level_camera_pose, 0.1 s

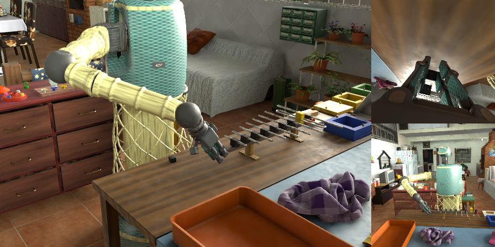R 119 648 1331, 49 79 37, -61 0 79, 22. Base. Camera 706, 0 37 93, 100 0 0
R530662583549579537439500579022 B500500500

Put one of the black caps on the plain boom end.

R531662584549579537439500579010
